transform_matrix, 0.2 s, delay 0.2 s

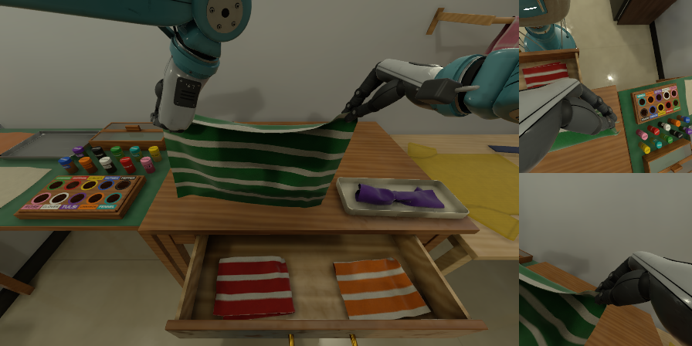R 520 -172 1148, 41 37 -83, 90 -1 44, 0, tips 15 43 125, 21 51 126, 6 49 126. L 524 191 1146, 62 66 -43, 58 -1 81, 0, tips 15 -47 124, 23 -53 126, 3 -44 124. Base. Head 0 42. Camera 177 0 1306, 74 0 -67, 0 -100 0
right matrix: -0.154 0.898 0.413 0.520 0.929 -0.011 0.371 -0.172 0.337 0.440 -0.832 1.148; gripper: 0.000; thumb: 0.015 0.043 0.125; index: 0.021 0.051 0.126; middle: 0.006 0.049 0.126
left matrix: -0.532 0.580 0.617 0.524 0.754 -0.007 0.657 0.191 0.386 0.815 -0.433 1.146; gripper: 0.000; thumb: 0.015 -0.047 0.124; index: 0.023 -0.053 0.126; middle: 0.003 -0.044 0.124
base: 0.000 0.000 0.000
head: 0.001 0.734

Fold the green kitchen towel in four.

right matrix: -0.145 0.905 0.401 0.508 0.931 -0.013 0.365 -0.173 0.336 0.426 -0.840 1.148; thumb: 0.018 0.077 0.110; index: 0.019 0.029 0.115; middle: 0.005 0.036 0.120
left matrix: -0.533 0.580 0.616 0.509 0.753 -0.007 0.658 0.192 0.386 0.815 -0.433 1.145; thumb: 0.019 -0.074 0.110; index: 0.019 -0.031 0.116; middle: 0.006 -0.037 0.119
